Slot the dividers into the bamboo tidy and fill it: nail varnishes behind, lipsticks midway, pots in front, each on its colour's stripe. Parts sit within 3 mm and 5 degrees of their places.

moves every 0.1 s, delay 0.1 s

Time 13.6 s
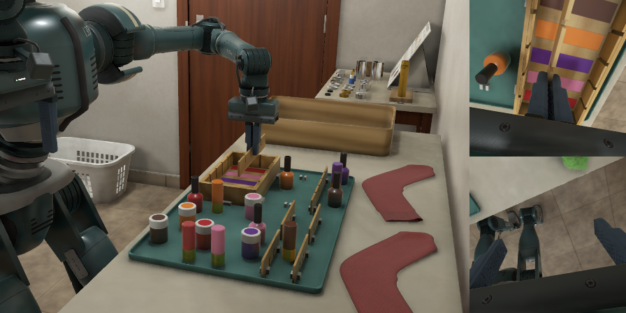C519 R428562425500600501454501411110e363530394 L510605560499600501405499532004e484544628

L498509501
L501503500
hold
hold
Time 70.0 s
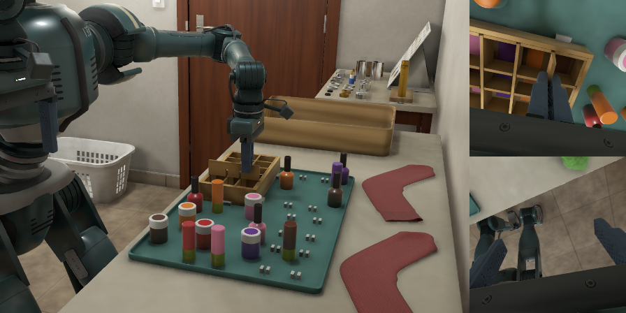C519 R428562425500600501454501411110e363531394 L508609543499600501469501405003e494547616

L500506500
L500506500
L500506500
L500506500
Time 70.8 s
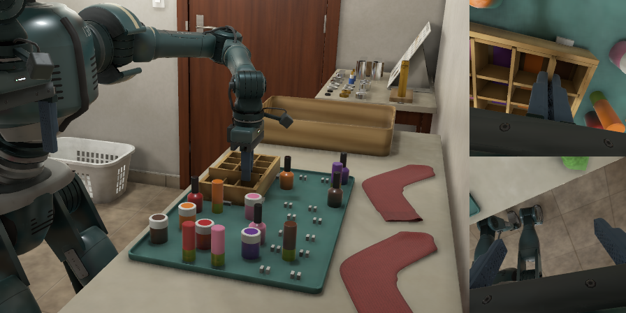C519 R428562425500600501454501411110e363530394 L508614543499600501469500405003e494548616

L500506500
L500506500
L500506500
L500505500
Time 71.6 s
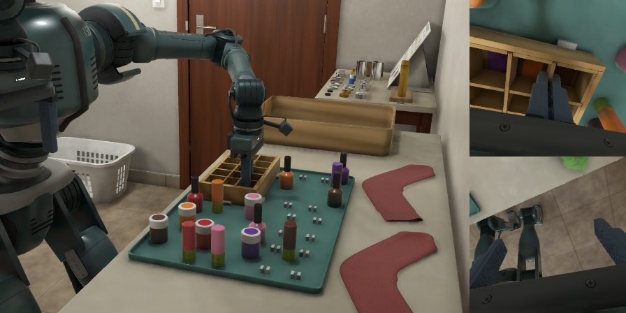C519 R428562425500600501454501411110e363530394 L508619543499600501469501405003e494550615

hold
hold
hold
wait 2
L500493500
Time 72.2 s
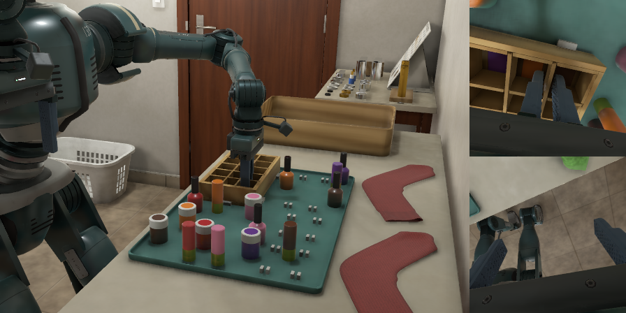C519 R428562425500600501454501411110e363530394 L508619543499600501469501405013e494550615

L500485499
L498479499
L494476496500500500519
L484477489
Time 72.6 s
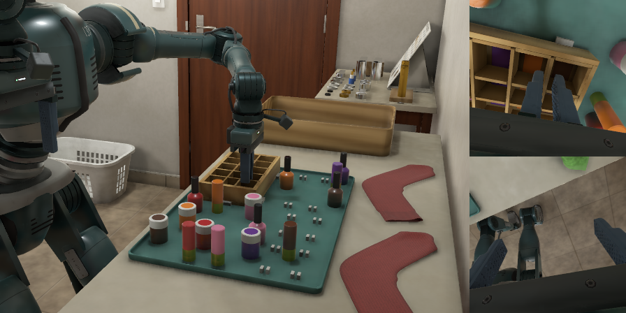C519 R428562425500600501454501411110e363530394 L507614543499600501469500405013e494548616

L471479480
L462483474
L458486472500500501500e516497472
L458490472e517496466
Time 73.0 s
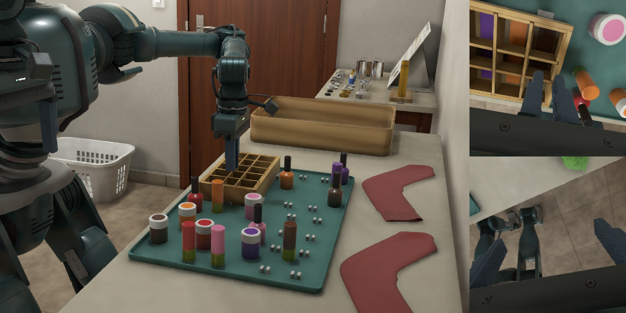C519 R428562425500600501454501411110e363530394 L495604534499600501469501405014e499546607

L461493473
L470497480
L481499487
L491501494
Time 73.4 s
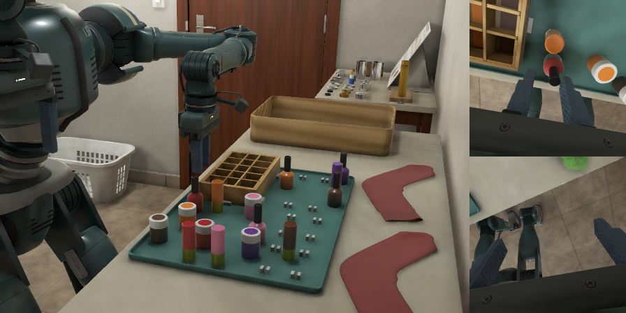C519 R428562424500600501454501411110e363530394 L481601525499600501469501405032e504546595

hold
hold
hold
hold
L501505500
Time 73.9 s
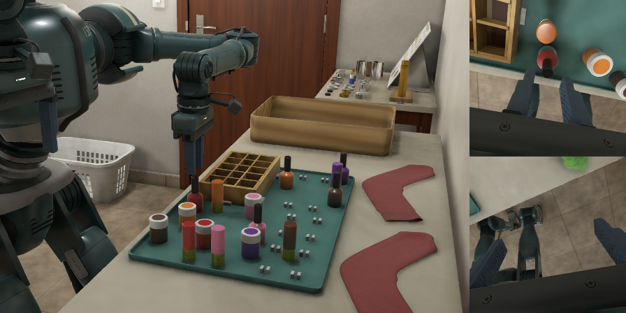C519 R428562425500600501454501411110e363530394 L479602524499600501469501405032e505546594

L502511501
L501518501
L501522500500499500477
L500518500
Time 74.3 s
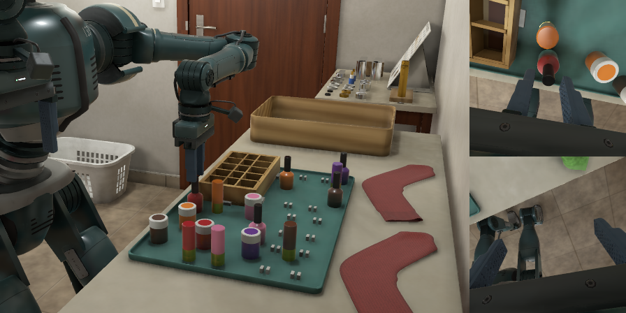C519 R428562425500600501454501411110e363530394 L480608524499600501469501405028e504550595

L500509500
L500503500
hold
hold
L500494500
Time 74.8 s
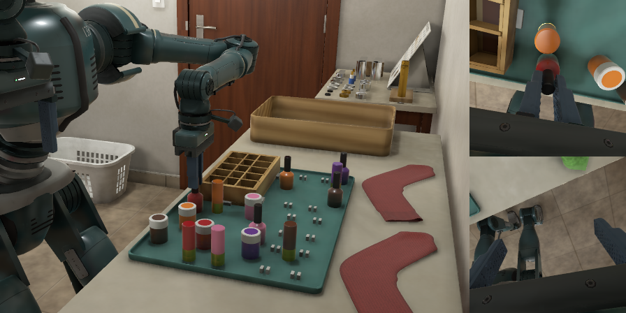C519 R428562425500600501454501411110e363530394 L480610524499600501470501405015e504551595

L500486500500500500504
L501474501
L503468505
L511469516
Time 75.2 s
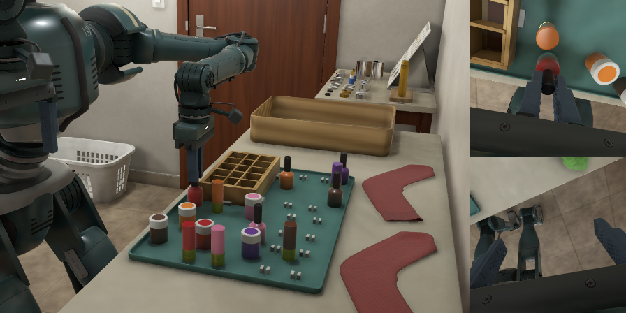C519 R428562425500600501454501411110e363531394 L480603524499600501470501405015e504547596

L520476528
L528484538
L531491542
L533496544500501500500
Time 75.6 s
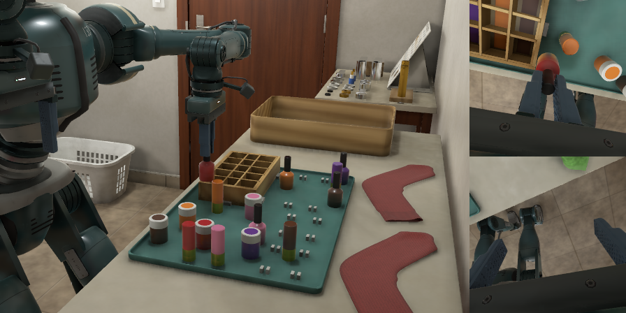C519 R428562425500600501454501411110e363530394 L487595534499600501470500405015e499543608

L533498544
L533500544
L533502544
L533504544
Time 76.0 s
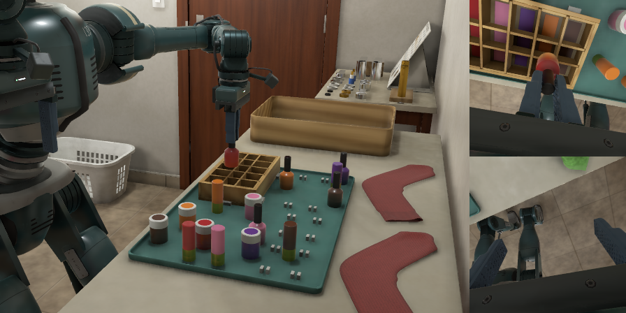C519 R428562425500600501454501411110e363531394 L501594552498600500469500405015e486543626

L533505544
L532506542
L529506539
L521506529501500499500
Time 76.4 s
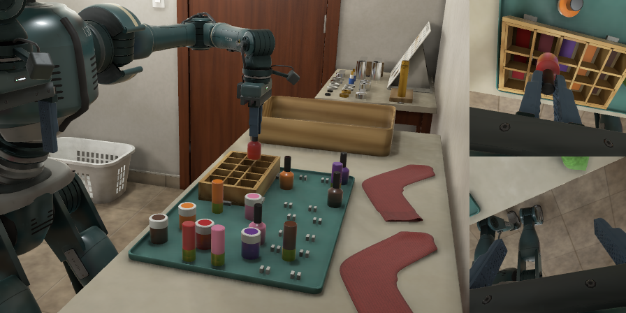C519 R428562425500600501454501411110e363531394 L516596572498600500469499405015e475542635

L513505518
L506503508
hold
hold
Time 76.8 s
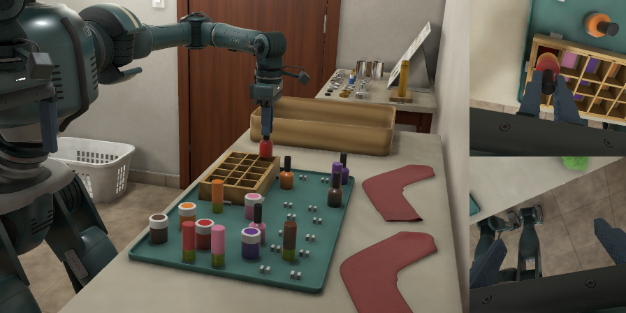C519 R428562425500600501454501411110e363530394 L521598579498600500469500405015e473542636

hold
hold
L500503499
L501506498
L501512499
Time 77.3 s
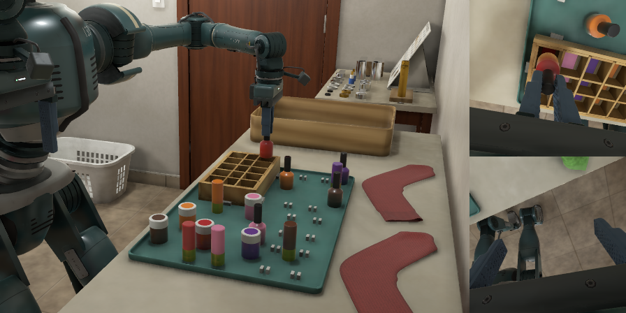C519 R428562425500600501454501411110e363530394 L521599579498600501469500405015e474542636

L501517500
L500521500
L500520500
L500514500
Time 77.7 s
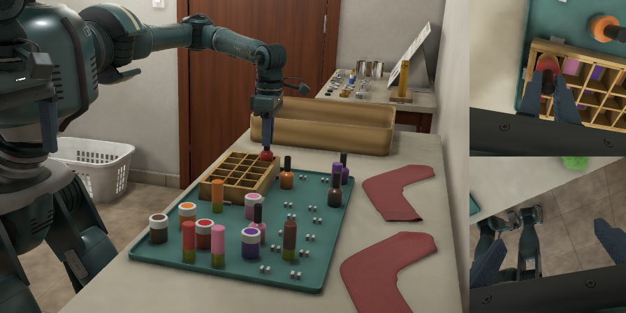C519 R428562425500600501454501411110e363530394 L521607579498600501469500405015e474543636

L500507500
hold
hold
L500500500500500500510
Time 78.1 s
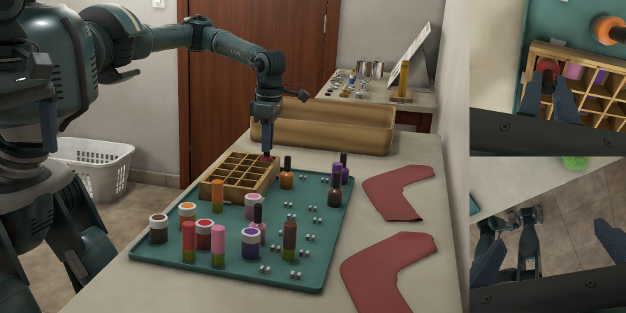C519 R428562425500600501454501411110e363530394 L521609579499600501469500405015e474543636

L500500500500500500508
hold
hold
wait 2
L500493500
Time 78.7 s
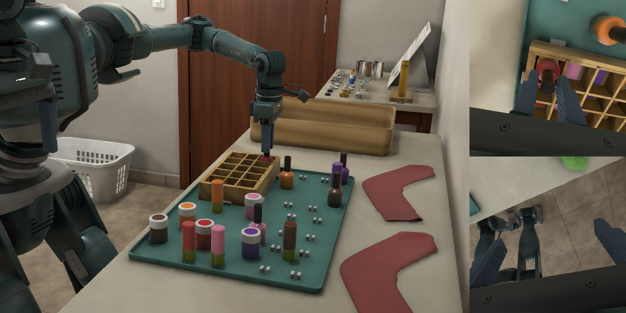C519 R428562425500600501454501411110e363530394 L521609579499600500469500405023e474543636

L500485500
L500478498
L499476495500500501509
L498479482
